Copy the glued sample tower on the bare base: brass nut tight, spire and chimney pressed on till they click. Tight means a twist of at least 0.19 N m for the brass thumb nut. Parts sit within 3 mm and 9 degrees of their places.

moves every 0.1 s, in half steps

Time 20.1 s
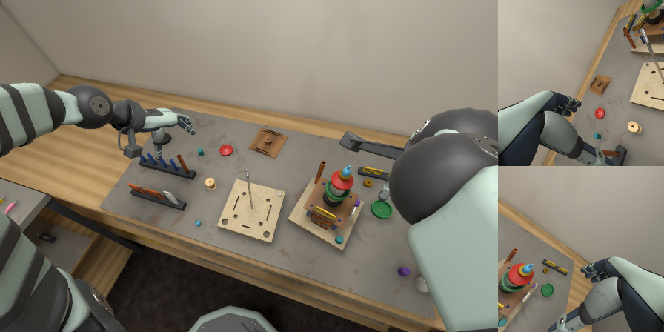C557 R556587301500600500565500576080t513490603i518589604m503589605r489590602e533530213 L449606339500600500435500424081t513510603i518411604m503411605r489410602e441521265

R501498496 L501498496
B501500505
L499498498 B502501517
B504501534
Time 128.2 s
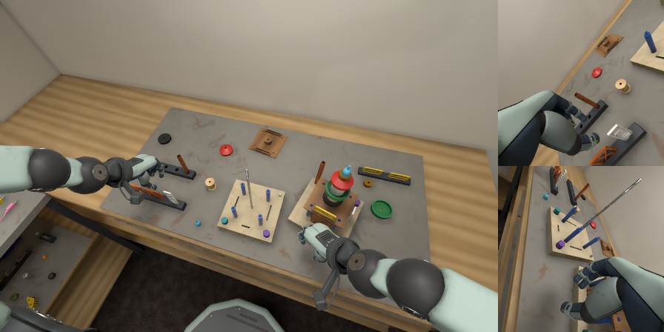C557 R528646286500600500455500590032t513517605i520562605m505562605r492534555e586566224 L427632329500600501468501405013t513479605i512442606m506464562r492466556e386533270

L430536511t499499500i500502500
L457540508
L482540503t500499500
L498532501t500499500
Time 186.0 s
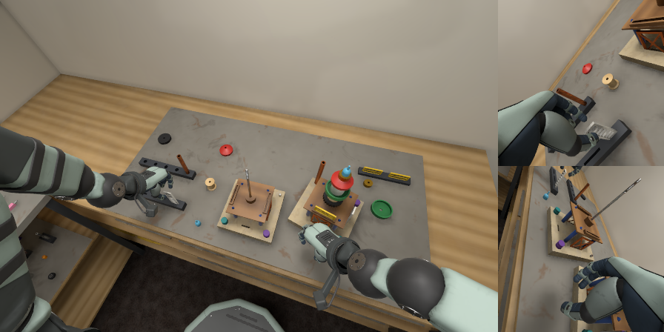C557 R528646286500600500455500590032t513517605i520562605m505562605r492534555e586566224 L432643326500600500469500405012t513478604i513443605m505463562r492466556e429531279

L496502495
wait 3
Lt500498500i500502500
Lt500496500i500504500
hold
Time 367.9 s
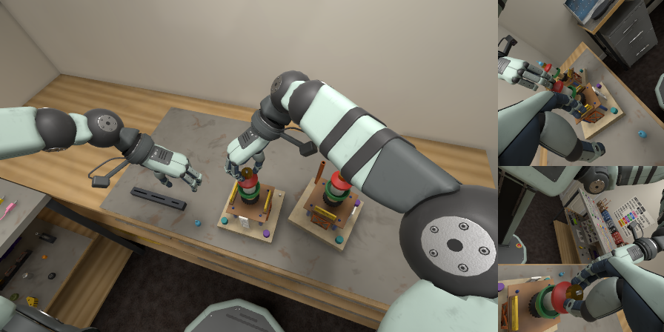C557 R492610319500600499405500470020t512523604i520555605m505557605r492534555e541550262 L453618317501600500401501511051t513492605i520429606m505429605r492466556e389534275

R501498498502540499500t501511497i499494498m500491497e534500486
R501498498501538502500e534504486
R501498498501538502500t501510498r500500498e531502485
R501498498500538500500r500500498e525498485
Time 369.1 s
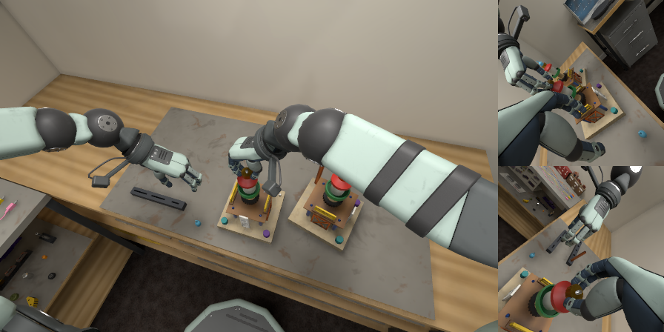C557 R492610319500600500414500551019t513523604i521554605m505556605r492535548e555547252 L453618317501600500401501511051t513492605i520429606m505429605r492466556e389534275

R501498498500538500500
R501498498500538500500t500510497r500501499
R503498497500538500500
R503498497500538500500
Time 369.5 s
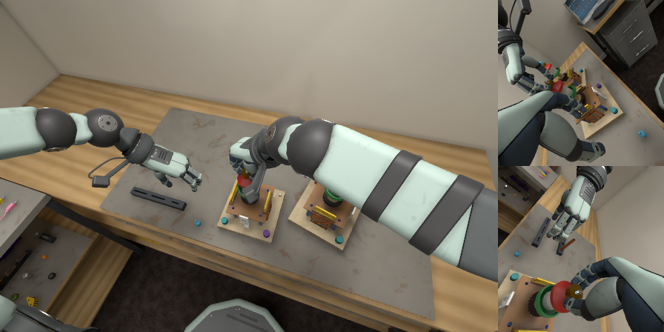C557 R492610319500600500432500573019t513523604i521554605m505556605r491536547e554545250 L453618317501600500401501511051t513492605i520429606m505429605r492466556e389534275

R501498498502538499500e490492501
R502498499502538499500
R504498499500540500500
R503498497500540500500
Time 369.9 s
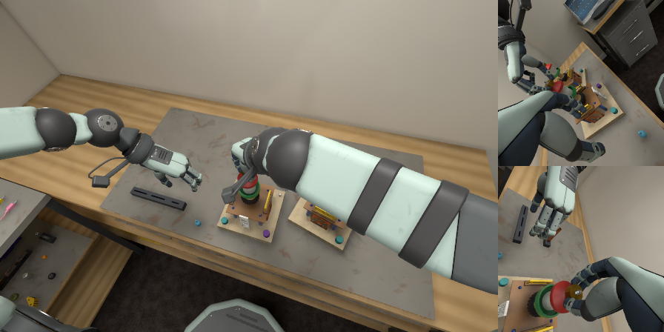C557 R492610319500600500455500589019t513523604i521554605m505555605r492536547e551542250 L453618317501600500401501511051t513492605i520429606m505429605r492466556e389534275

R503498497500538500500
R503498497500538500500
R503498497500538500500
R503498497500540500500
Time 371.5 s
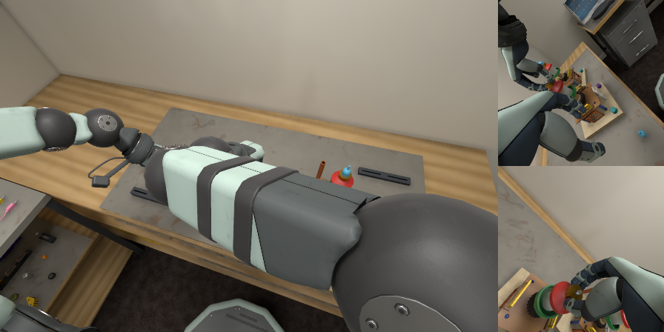C557 R491610319500600501548499588019t512523604i521554605m506555606r492536547e522536254 L453618317501600500401501511051t513492605i520429606m505429605r492466556e389534275

hold
hold
Rt500508498i499497499m499495498
Rt500502500i500499500m500499500
Rt500499500i500501500m500501500
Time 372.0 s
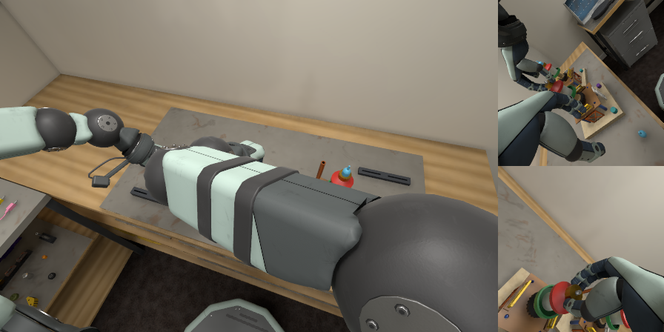C557 R491610319500600501548499588021t513522605i521554605m505556606r492536547e522536254 L453618317501600500401501511051t513492605i520429606m505429605r492466556e389534275

hold
Rt499500500i500501500m500501500
R501500496t499500500i500501500m500502500
Rt499497500i500503500m500504500
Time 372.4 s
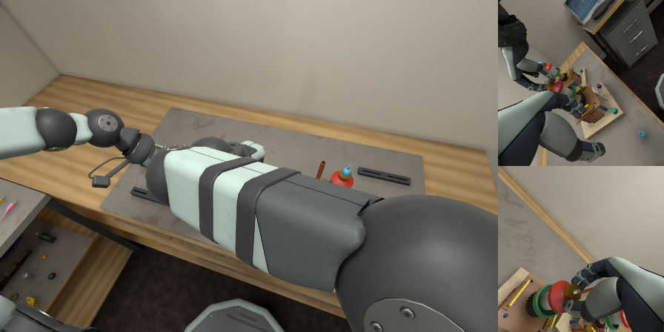C557 R492610319501600501548499588024t512520605i521556606m506557606r492536547e522536254 L453618317501600500401501511051t513492605i520429606m505429605r492466556e389534275

Rt500493500i500509500m500507500r500499503
Ri499508500m500507500r500499504
Rt500496500r500500505
Rt500499500r500499505
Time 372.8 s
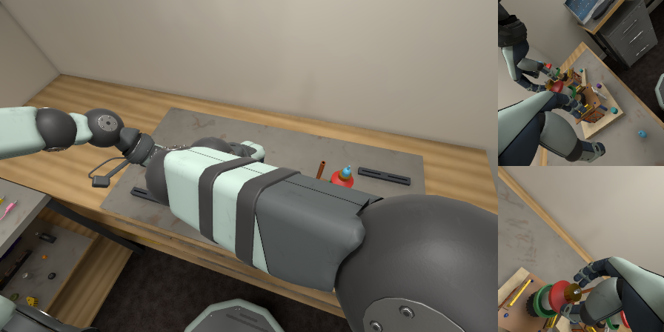C557 R492610319501600501548499588037t512514605i520564606m506565606r492535551e522536254 L453618317501600500401501511051t513492605i520429606m505429605r492466556e389534275

Rm500500499r500499504
R501498498500496500500r500499503
R501498496498484501500r500500502
R503498495499466502500
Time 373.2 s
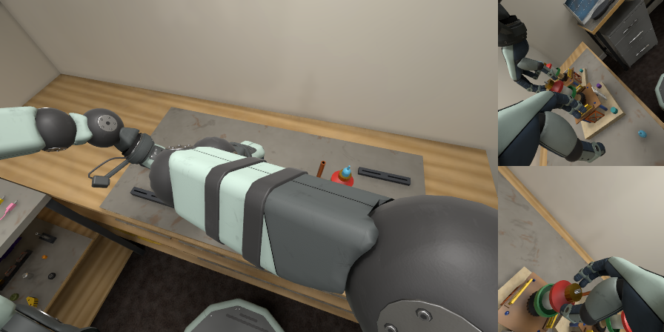C557 R491610319500600500541500591037t512514605i520564606m506564605r492534555e523536254 L453618317501600500401501511051t513492605i520429606m505429605r492466556e389534275

R505498495501442502500r500500501
R505498496500426500500
R503500497500418500500
R501500498500416500500
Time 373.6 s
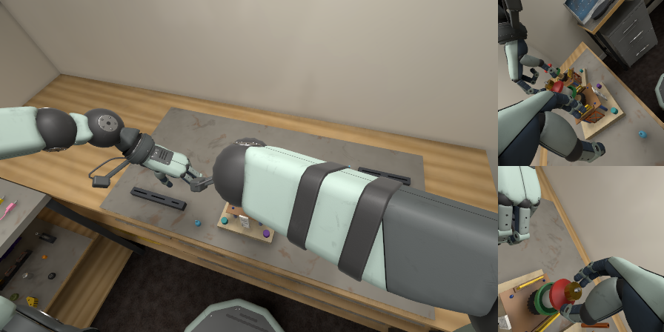C557 R492610318500600500488500599037t512514605i520564606m506564605r492534555e539537250 L453618317501600500401501511051t513492605i520429606m505429605r492466556e389534275

R499500498501416502500
R499498498501416502500
R501498498500416500500
R503496497500416500500
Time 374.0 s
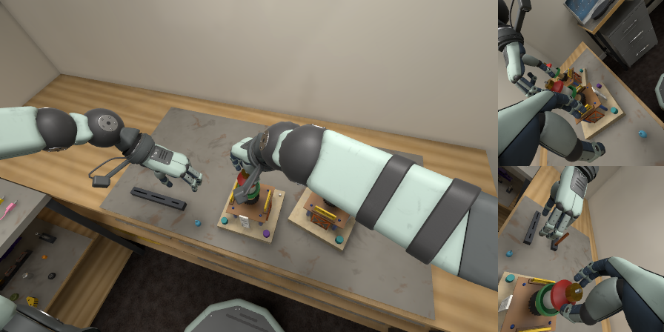C557 R492610319500600500440500580037t512514605i520564606m506564605r492534555e552542249 L453618317501600500401501511051t513492605i520429606m505429605r492466556e389534275

R501498498500416500500
R502500499500414500500
R500500500500416500500
R499500498501416502500
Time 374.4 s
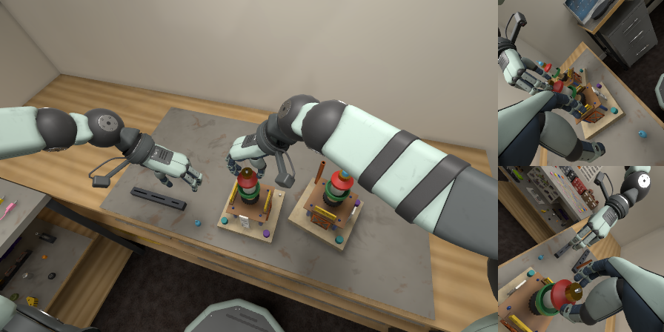C557 R492610319500600500403500523037t512514605i520564606m506564605r492534555e552547254 L453618317501600500401501511051t513492605i520429606m505429605r492466556e389534275

R499500496500416500500
R501498496500416500500
R501498496500416500500
R501498496500420500500
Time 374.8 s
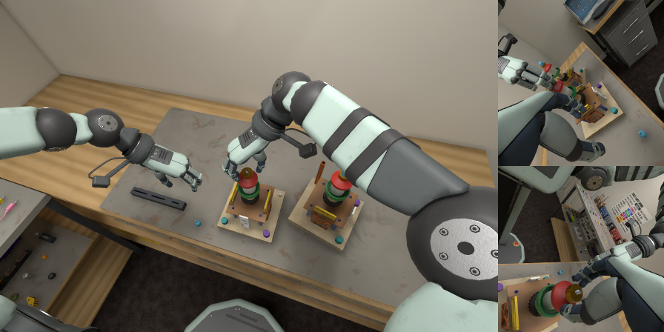C557 R492610319500600500407500463037t512514605i520564606m506564605r492534555e542549262 L453618317501600500401501511051t513492605i520429606m505429605r492466556e389534275

R501498496500436500500
R501498496500458500500
R503498495500478500500
hold
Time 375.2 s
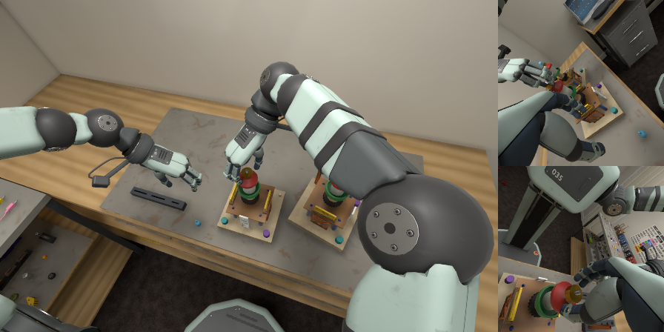C557 R492610319500600500420500439037t512514605i520564606m506564605r492534555e533552266 L453618317501600500401501511051t513492605i520429606m505429605r492466556e389534275

hold
hold
R499500498t500503500i500497500m500498500
R499502498t500505500i500495500m500496500
Rt500505500i500494500m500496500
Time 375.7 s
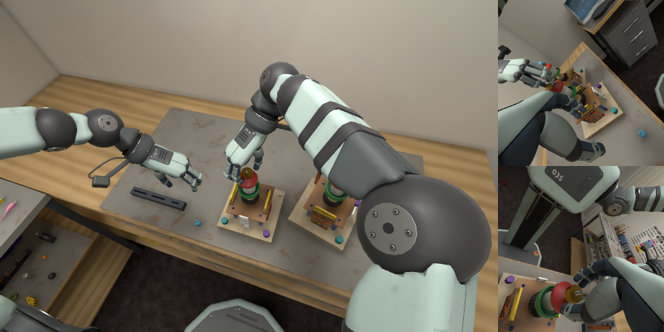C557 R492610319500600500420500440033t512516605i520562606m506562605r492534555e533552266 L453618317501600500401501511051t513492605i520429606m505429605r492466556e389534275

R501500496500502500500t500505500i500494500m500496500
R501498496500510500500t500505500i500494500m500496501
R501498496500520500500t500505500i500494500m500496501
R501498498500530500500t500505500i500494500m500495500
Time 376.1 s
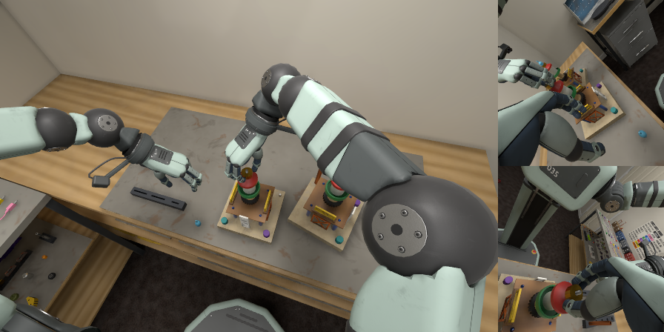C557 R492610319500600500416500446022t512521605i520555606m506558606r492534555e535551266 L453618317501600500401501511051t513492605i520429606m505429605r492466556e389534275

R501496498500536500500t500500499i500494500m500494500
R501496498500540500500t501502499i500498499m500498499
R501498498502540499500t501507498i499496498m500497498r500500499
R501500498502540499500t502512497i499496498m499495497r500500497
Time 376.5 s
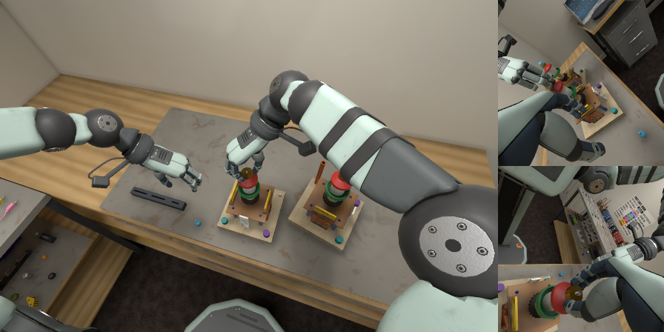C557 R492610319500600500404500471020t512521604i521553606m506556606r492534555e541549262 L453618317501600500401501511051t513492605i520429606m505429605r492466556e389534275

R501500498501538502500t502513497i498494498m499493497e534502486
R501498498501538502500e534506488
R501498498500538500500r500500498
R502498499500538500500r500500498
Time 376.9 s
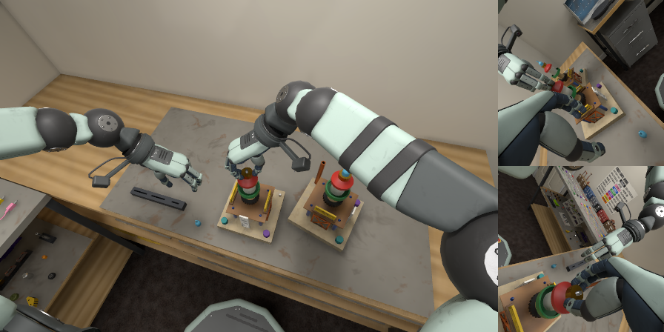C557 R492610319500600500400500498019t513523604i520553605m505556605r492534552e548549258 L453618317501600500401501511051t513492605i520429606m505429605r492466556e389534275

R500498500500538500500t501511497i499493498r500500498
R502498499500538500500
R502498499502540499500t500511497r500500498
R502498499502540499500
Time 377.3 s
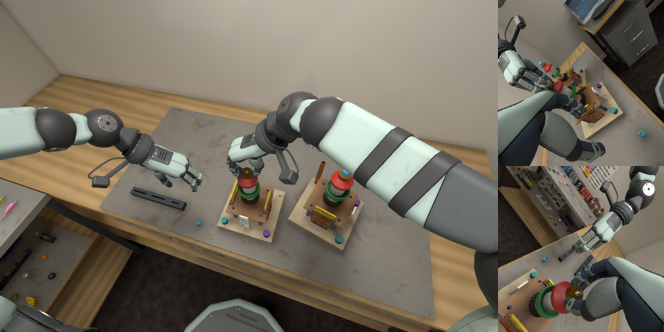C557 R492610319500600500403500526019t513523604i520553605m505556605r492534550e552548255 L453618317501600500401501511051t513492605i520429606m505429605r492466556e389534275

R502498499500540500500
R502498499500538500500r500501498
R500498500500538500500
R500498500500538500500
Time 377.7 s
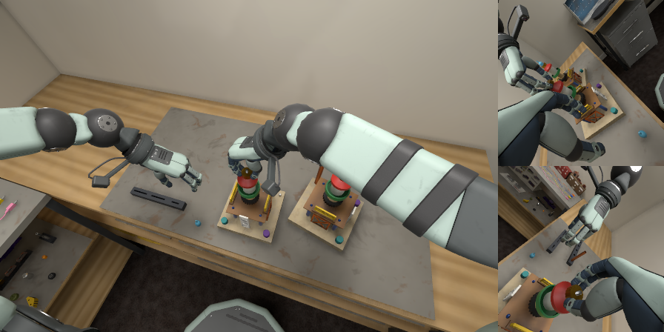C557 R492610319500600499414500552019t513523604i520553605m505556605r492535548e554546252 L453618317501600500401501511051t513492605i520429606m505429605r492466556e389534275

R499498498500538500500
R502498499502540499500t500512497i499494498m500494498r500501499
R502498499502540499500e499494496
R503498497500538500500
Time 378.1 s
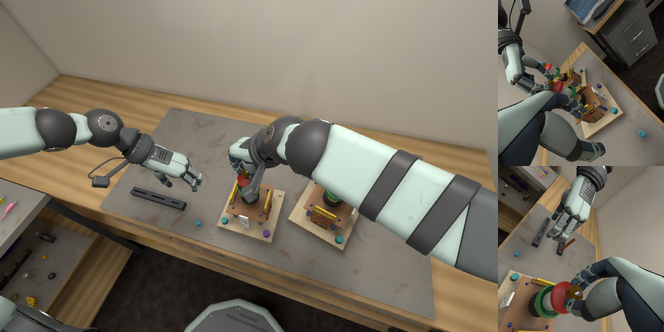C557 R491610319500600500432500573019t512523604i520553605m505556605r492536547e554544251 L453618317501600500401501511051t513492605i520429606m505429605r492466556e389534275

R504500499500538500500
R504500499500538500500
R501498498500538500500
R502500499500540500500
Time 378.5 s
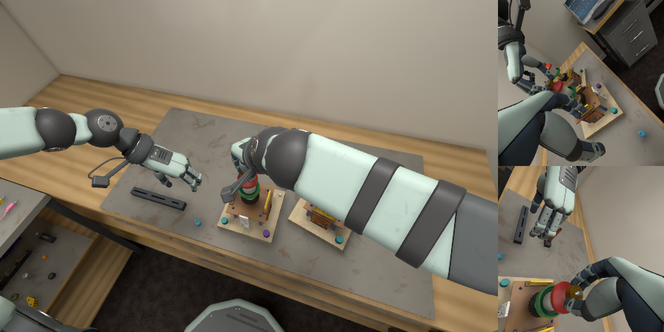C557 R491610319500600500455500589019t512523604i520553605m505556605r492536547e550542250 L453618317501600500401501511051t513492605i520429606m505429605r492466556e389534275

R504500499500540500500
R503500497500538500500
R503500497500538500500
R504500499500538500500
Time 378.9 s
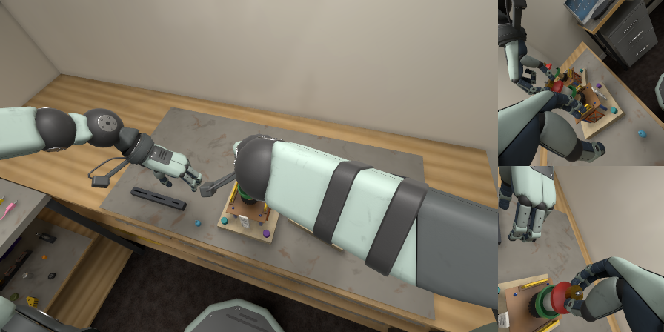C557 R491610319499600500481500598019t512523604i520553605m505556605r492536547e544538250 L453618317501600500401501511051t513492605i520429606m505429605r492466556e389534275

R504500499499538498500
R503500497499540498500
R503500497500540500500
R503500497500540500500
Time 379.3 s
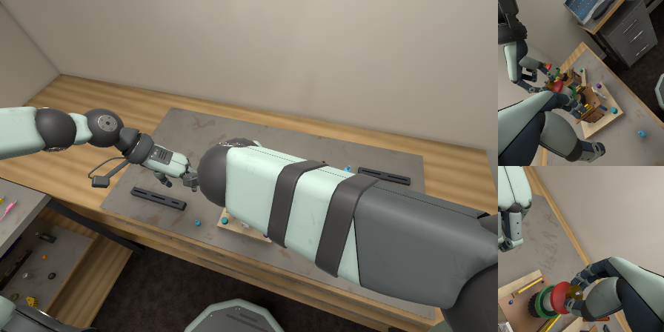C557 R491610319499600500510500599019t512523604i520553605m505556605r492536547e535536252 L453618317501600500401501511051t513492605i520429606m505429605r492466556e389534275

R503498497500538500500
R505498496499538498500
R505498496500538500500e458506512
R505498495500532500500e464508512
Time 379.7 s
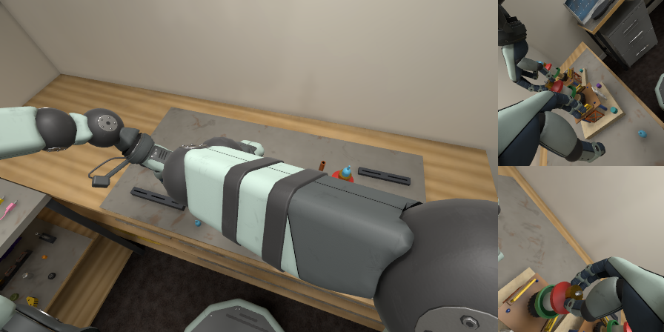C557 R491610319500600500537500593019t512523604i520553605m505556605r492536547e526536253 L453619317501600500401501511051t513492605i520429606m505429605r492466556e389534275

R503500495500526500500
R503500495500516500500
hold
hold
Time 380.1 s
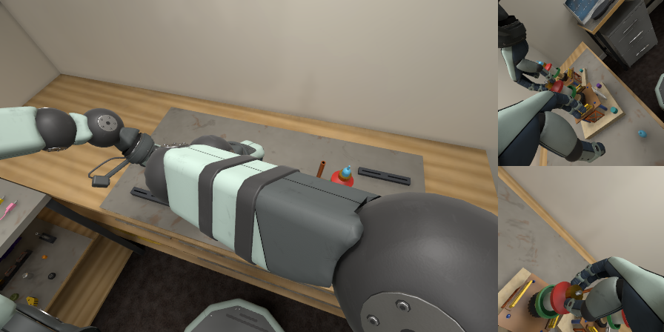C557 R491610319499600500549500587019t512523604i520553605m505556605r492536547e522536254 L453618317501600500401501511051t513492605i520429606m505429605r492466556e389534275

Rt500508498i499495499m500495498
Rt500503500i500498500m500498500
Rt500499500i500501500m500501500
hold
Rt500499500m500501500
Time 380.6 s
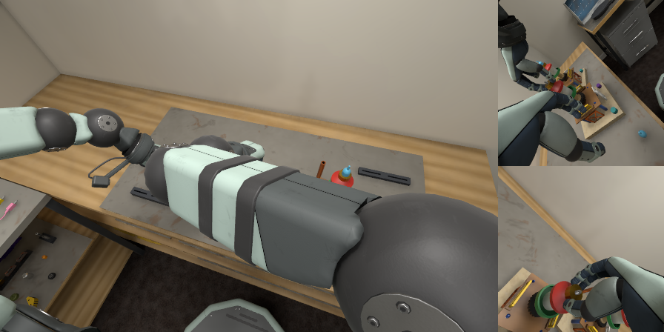C557 R491610319500600500549500587022t512521605i521555606m505557606r492536547e522536254 L453618317501600500401501511051t513492605i520429606m505429605r492466556e389534275

Ri499501500m500501500
Rt500497500i499502500m500503500
Rt500493500i499508500m500506500r500499502
Ri499510499m500506500r500498505
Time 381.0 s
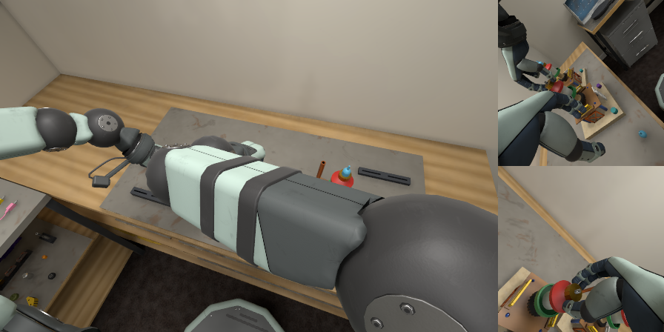C557 R492610319500600500549500587028t512519605i520558606m505560606r492536547e522536254 L453618317501600500401501511051t513492605i520429606m505429605r492466556e389534275

Rt500496500i500507500r500498507
Ri500502500
Rr500500504
R501498498502496499500
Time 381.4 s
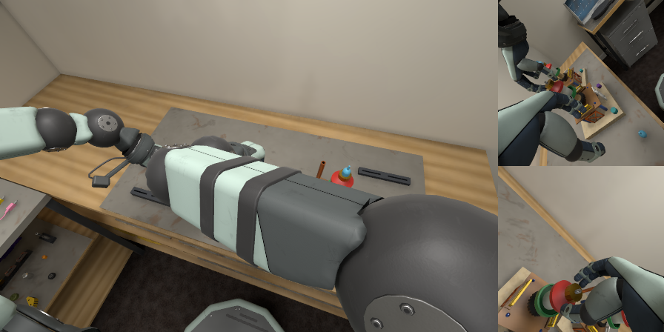C557 R491610319500600500548500588037t512515605i520564606m505564606r492534554e522536254 L453618317501600500401501511051t513492605i520429606m505429605r492466556e389534275

R503498497502484499500
R505498495501468498500r500500501
R505498495499446498500
R503498495500426500500
